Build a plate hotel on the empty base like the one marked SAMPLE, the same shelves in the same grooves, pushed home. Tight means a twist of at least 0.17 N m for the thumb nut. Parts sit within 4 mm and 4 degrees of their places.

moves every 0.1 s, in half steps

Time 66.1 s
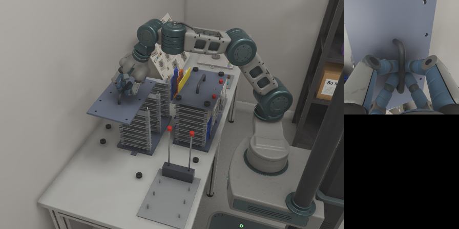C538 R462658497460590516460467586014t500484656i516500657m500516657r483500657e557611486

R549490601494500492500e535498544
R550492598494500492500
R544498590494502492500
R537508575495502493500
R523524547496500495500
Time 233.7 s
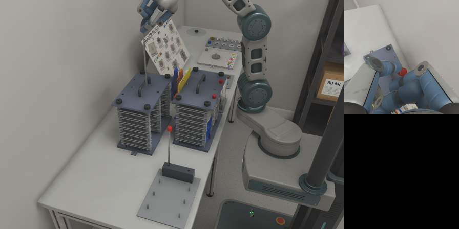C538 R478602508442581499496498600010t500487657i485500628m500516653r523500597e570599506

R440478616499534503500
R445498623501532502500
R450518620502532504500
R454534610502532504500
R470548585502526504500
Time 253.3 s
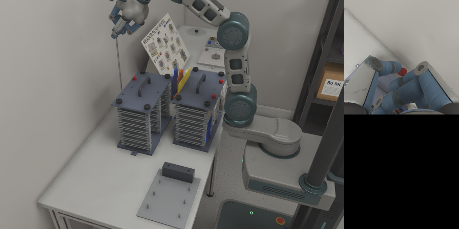C538 R455614514442580516529501596010t500487657i485500628m500515653r523500597e551599487

R500526509
hold
hold
hold
R502500499
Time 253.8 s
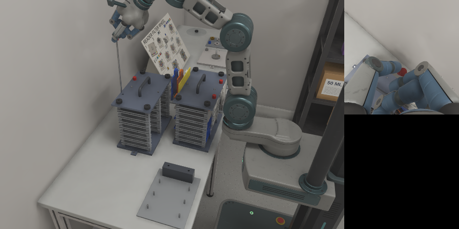C538 R455617515442580519531500595010t500487657i485500628m500515653r523500597e553599484

R502502499499500498500
hold
hold
hold
R502498499
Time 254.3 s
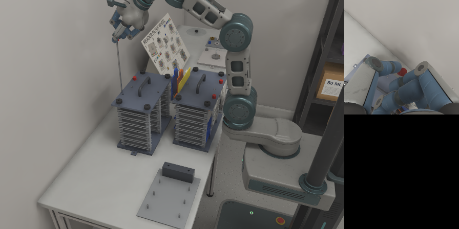C538 R455617515443580518531501595010t500487657i485500628m500515653r523500597e553599484

hold
hold
R500500500499500498500
hold
hold
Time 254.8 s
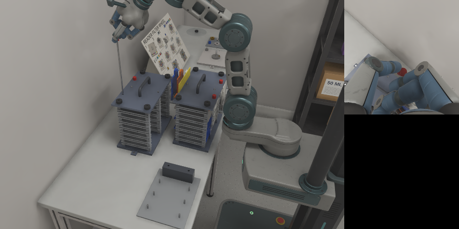C538 R455617515444581518531501595010t500487657i485500628m500515653r523500597e552599485

hold
hold
hold
R502502499
R502504499
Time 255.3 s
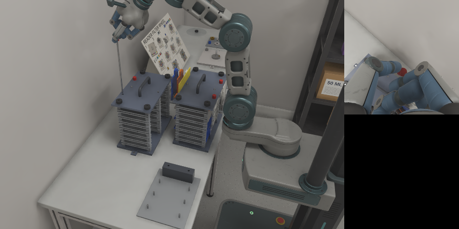C538 R455618515444581518531501595010t500487657i485500628m500515653r523500597e552599484

R500506500e498510496
R500508500e496514495
R500508500e497512499
R500506500e500508500
R500508500e500508500
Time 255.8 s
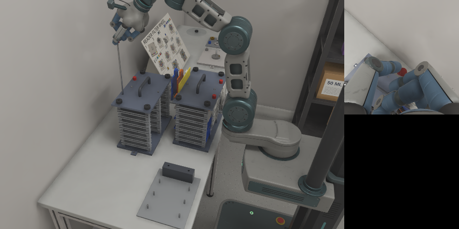C538 R455619515444581518532501595010t500487657i485500628m500515653r523500597e552602484

R500508500e500506500
R500504500e500506500
Re500504500
R500502500
hold
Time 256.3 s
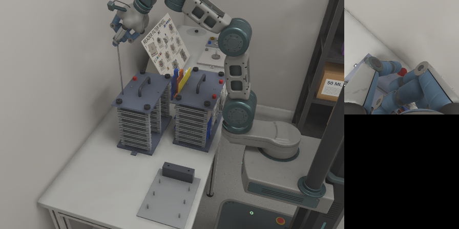C538 R455621515444581518531501595010t500487657i485500628m500515653r523500597e552603484

hold
R500502500500502500500
R499522498500508500500
R499544498500514500500
R501566497501522497500e511498460
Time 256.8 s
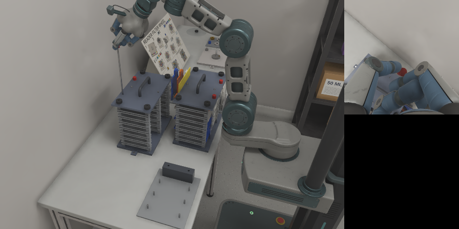C538 R455624515444581520535501594010t500487657i485500628m500515653r523500597e553602480

R502582499501526497500e507498462
R499588498502528499500
R499588498502530499500
R501588497503530501500
R499586498501528502500
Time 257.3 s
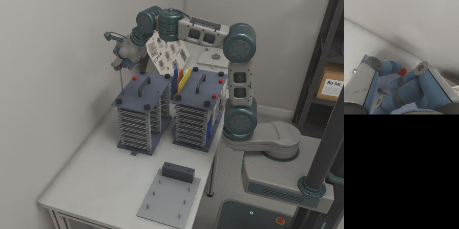C538 R455648515452581534558500581010t500487657i485500628m500515653r523500597e553602472

R499572498501524502500
R500554500503518501500
R502528499503510501500
R502508499500504500500
hold
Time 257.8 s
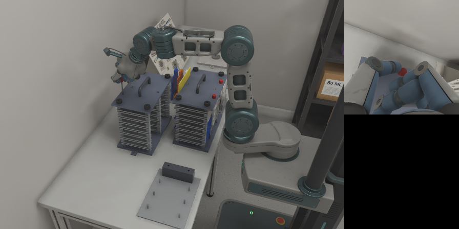C538 R455660515457580541569500573010t500487657i485500628m500515653r523500597e551603469

hold
R500506500
R500510500499500498500
R500508500
hold
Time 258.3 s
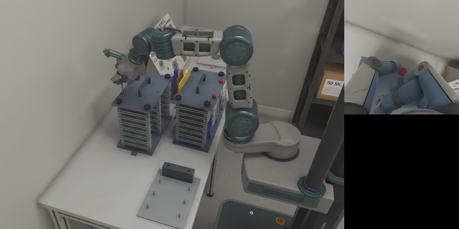C538 R455661515457581541569500572010t500487657i485500628m500515653r523500597e550603469

hold
hold
R500504500
R500518500e500518500
R500534500e500536500
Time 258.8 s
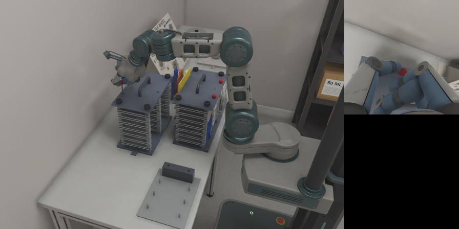C538 R455664515457581540569500573010t500487657i485500628m500515653r523500597e550604469

R500544500e500544500
R500542500e502542499
R501534502e502538499
R500518500e502524499
R500504500
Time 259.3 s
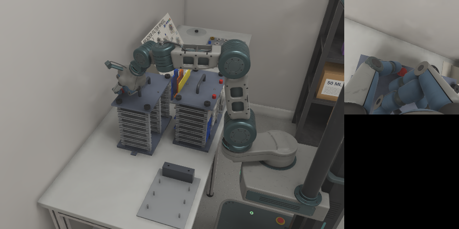C538 R455673515457581540569500572010t500487657i485500628m500515653r523500597e550614469

hold
hold
hold
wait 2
R500502500
R500506500
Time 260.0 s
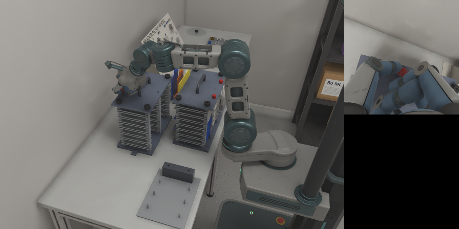C538 R455673515457581540569500573010t500487657i485500628m500515653r523500597e550614469

R500508500e503508501
R500506500e503512501
R500506500e502510499
Re502504499
hold
hold
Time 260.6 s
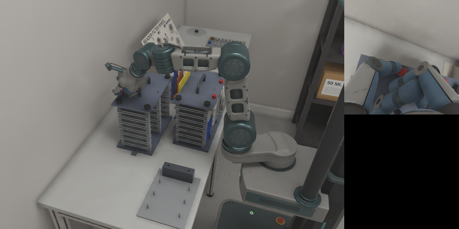C538 R455674515457581540569500573010t500487657i485500628m500515653r523500597e550616470

Rt500494499m500504500
hold
Rt500494499
Rt500492500m500504499
R500502500t500495501m500507502
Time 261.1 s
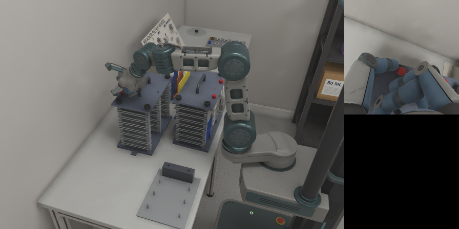C538 R455674515457581540569500573023t500478656i485500628m500520653r523500597e550616470

Rt500497502m500504503
Rm500500502
Rt500499502m500499502
Rm500501502
R501502502t500498502
Rt500497502
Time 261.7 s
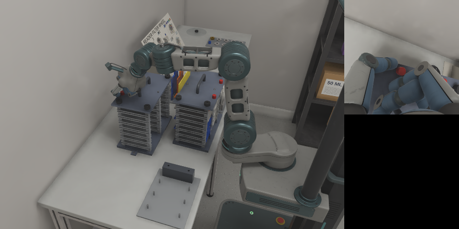C538 R455674515457581540569500573028t500477658i485500628m500524657r523500597e551616470

Rt500497501
R498500501t500496500
R498484501t500497499
R500460500t500498498
R502436499t500501499
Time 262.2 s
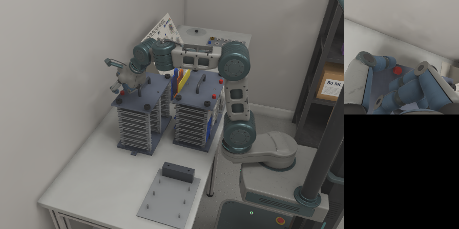C538 R455668515457581540569500573032t500473657i485500628m500524657r523500597e550616469

R500424500t500502500
R498436501
R500454500
R500476500t500501500
R500492500
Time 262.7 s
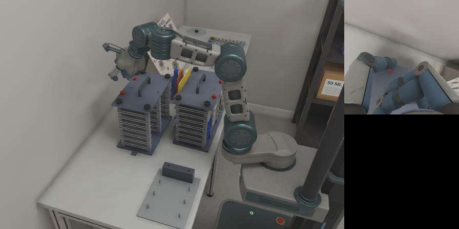C538 R455656515457581540569500573030t500475657i485500628m500524657r523500597e547617469

hold
hold
Rt500490500i541500527m500511500r464500552
Ri540500526r446500559
Ri535500520m500509500r447500555
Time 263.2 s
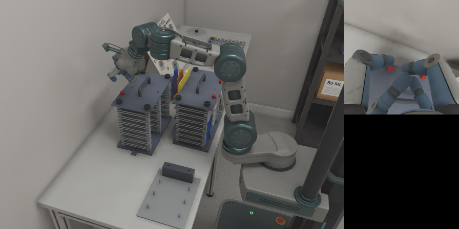C538 R455656515457581540569500573046t500467657i518500652m500533657r495500642e547617469

Ri521500507r459500528
Rr481500508
hold
hold
Rr498500501
Ri501500500
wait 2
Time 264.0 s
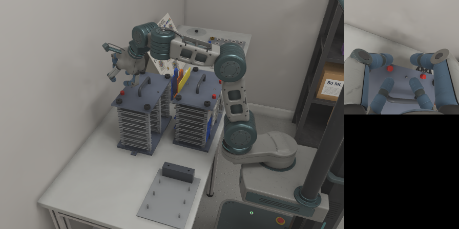C538 R455656515457581540569500572050t500466657i534500658m500535657r466500657e547617469

R500496500
R500482500e502484499
R500466500e502464499
R500452500e502454499
R500448500e498456501
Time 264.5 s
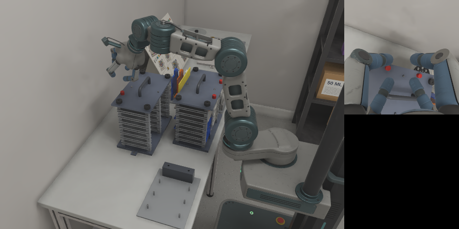C538 R455649515457581540569500572050t500466657i534500658m500535657r466500657e547611468

R500448500e497458499
R501454502e500458500
R500466500e505456502
R500484500e507470501
Re504490500
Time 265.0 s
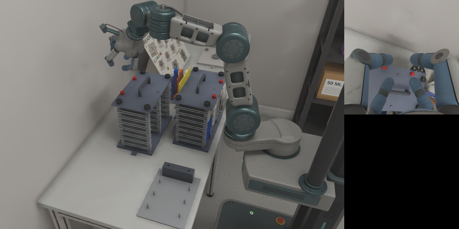C538 R455639515457581541569500572050t500466657i535500658m500535657r466500657e547600469

hold
hold
hold
R527506508500496496500
R558512514502490490500
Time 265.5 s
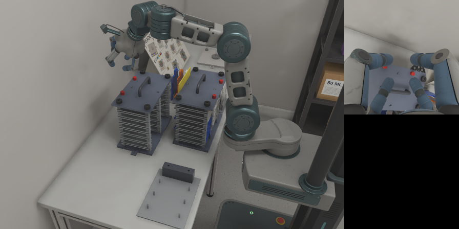C538 R457640515458581540568499573050t500466657i535500658m500535657r466500657e549600469

R588514522504486485500
R605516526505482481500
R611516528505476476500
R613516529505474472500
R612520532504470470500
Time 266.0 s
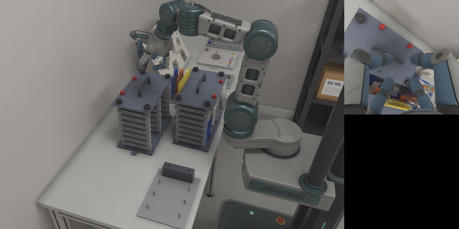C538 R484644521466586537552484584050t500466657i535500658m500535657r466500657e569598469

R608526533502466469500
R607528536497460469500
R609530535492454466500
R610530531486446463500
R609526524483438462500
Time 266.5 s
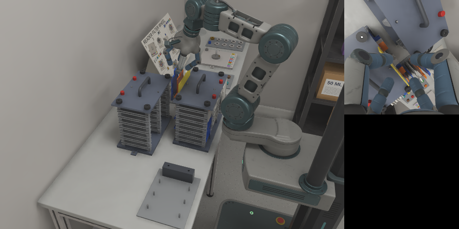C538 R514652529480595523509479597050t500466657i535500658m500535657r466500657e582601470

R601524517477432462500
R589526509476434465500
R562534508480452474500
R529540501487472486500
R508528499495488493500
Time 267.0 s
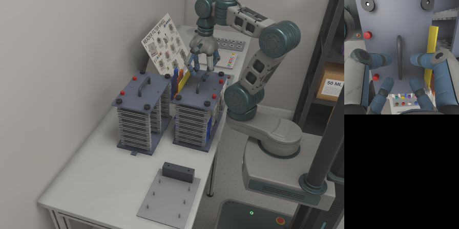C538 R533661530499600501459499591050t500466657i535500658m500535657r466500657e585602478

hold
R500500500499500498500
hold
hold
R500516500
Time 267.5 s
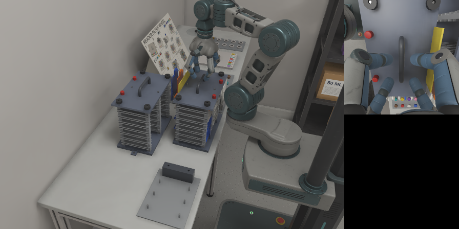C538 R534662530500600500458500591050t500466657i535500658m500535657r466500657e585601479

R500534500
R500540500
R500536500
R502522499
hold
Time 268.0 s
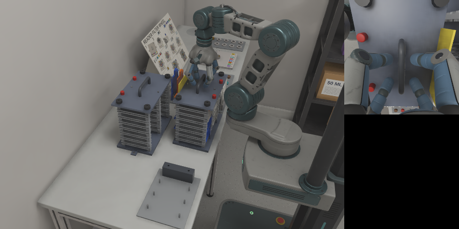C538 R534670530500600500458500591050t500466657i535500658m500535657r466500657e585601479

hold
hold
Rt500505500i495500500m500496500r505500500
hold
Rt500505500i495500500m500496500r505500500
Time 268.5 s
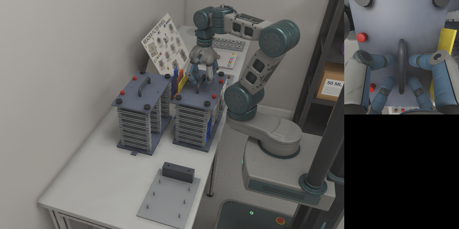C538 R534670530500600500458500591043t500470657i531500658m500532657r469500657e585601479

Rt500505500i494500500m500496500r505500500
Rt500505500i495500500m500496500r505500500
Rt500505500i495500500m500496500r505500500
Rt500505500i494500500m500496500r505500500
Rt500505500i495500500m500496500r505500500
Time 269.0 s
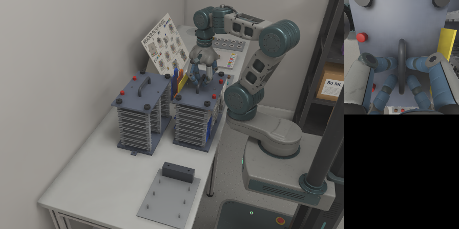C538 R534670530500600500458500591030t500477657i523500658m500526657r476500657e585601479

Rt500505500i494500500m500496500r505500500
Rt500505500i494500500m500496500r505500500
Rt500505500i494500500m500496500r505500500
Rt500505500i494500500m500496500r505500500
Rt500500499i499500499m500496500r505500500
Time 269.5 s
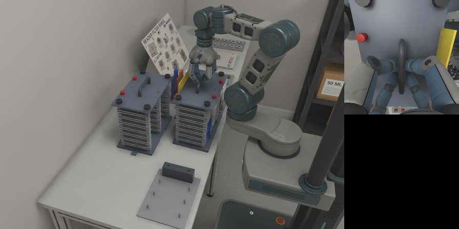C538 R534670530500600500458500591018t500483658i517500659m500520657r483500658e585601479

Rt500499500i500500499m500496500r506500500
Rm500496501r500500499
Rm500495500r499500499
Rt500506497i490500495m500492496r511500495
Rt500516491i474500486m500477486r527500485
Rt500520488i469500481m500472481r532500480
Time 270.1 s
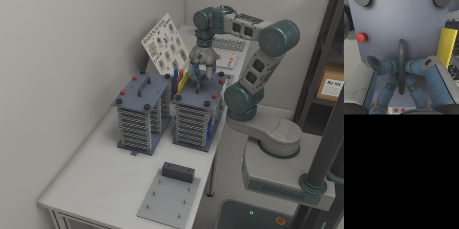C538 R534671530500600500458500591010t500486656i515500657m500515656r487500657e585601479

Rt500517490m500474482
R498484501t500518489i470500479m500472480r531500478
R498464501t500520487i467500475m500469477r534500474
R495442498t500523485i464500471m500466473r538500470
R493428490
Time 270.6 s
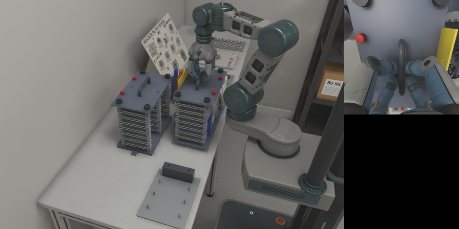C538 R533666530500600500458500591007t500487655i513500656m500514656r489500656e585601479

R489414474r537500470
R483424455i464500472
R476440434e509502490
R469452420
R467452414
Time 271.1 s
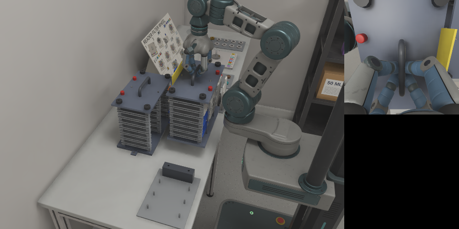C538 R527653517500600500458500591007t500487655i513500656m500513655r489500656e585602476

R467458410
R469464409498498501500
R471468408
R471472408
R472478405
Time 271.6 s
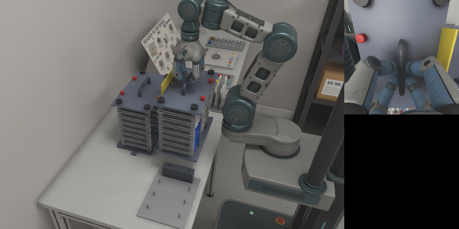C538 R517648490500600500457500590007t500487655i513500656m500513655r489500656e584601472

R472482405
R473484405
R473484403
R471484404
R472484405501498502500
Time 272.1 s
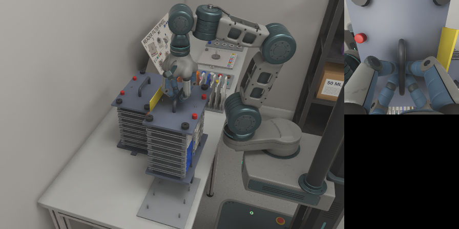C538 R508647465501600500457500590007t500487655i513500656m500513655r489500656e579600467

R472484405
R472482407
R470482411
R464484422
R456486439
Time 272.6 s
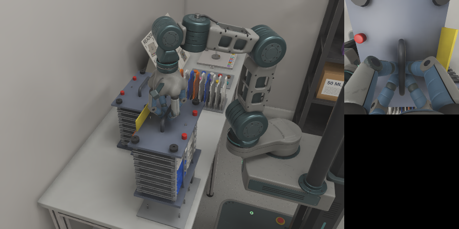C538 R499647442501600501457500590007t500487655i513500656m500513655r489500656e568598459

R446486461
R439488481
R434490498499498503500
R425490513
R419490525
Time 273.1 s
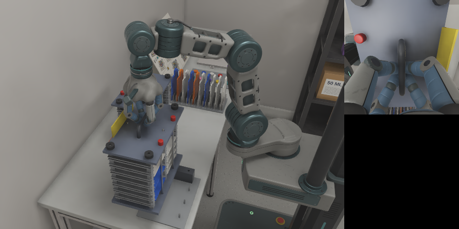C538 R480649439501600500456500590007t500488655i512500656m500513655r489500656e551600455

R417490530
R418490532
R420490531
R431496526
R446502521
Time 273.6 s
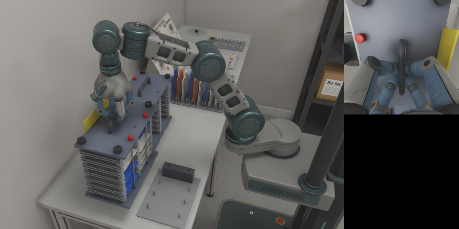C538 R460651446501600500456500590007t500488655i512500656m500513655r489500656e528609456

R467514514
R486526508
R497534503
R503532501
R504526500
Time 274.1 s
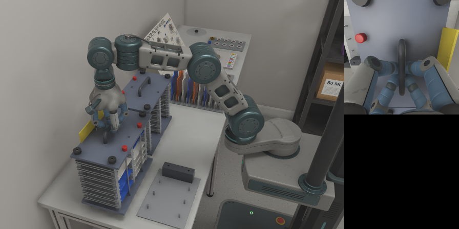C538 R455665448501600500456500590007t500488655i512500656m500513655r489500656e525611457

R507512501
R507502501
R504498500
R503498501
R504498500
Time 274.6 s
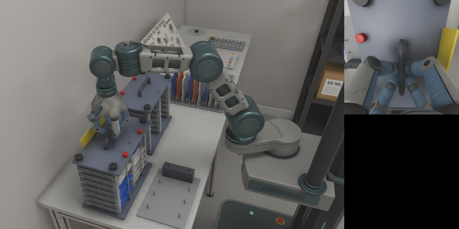C538 R455671448500600500456500590006t500488655i512500656m500513655r489500656e527610457

R504494500
hold
hold
hold
R503484501
hold
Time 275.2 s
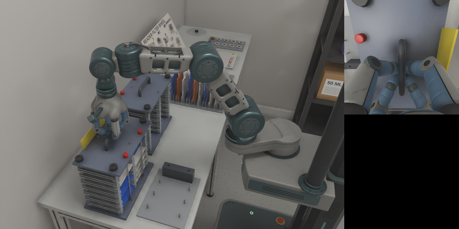C538 R455672448500600500456500590006t500488655i512500656m500513655r489500656e527610457

hold
hold
R504498500t500519488i469500477m500471479r532500476
Rt500508496i486500492m500487493r514500492
R506498499t500499500i501500500m500501500r499500500
Rt500497500i503500500m500503500r497500500
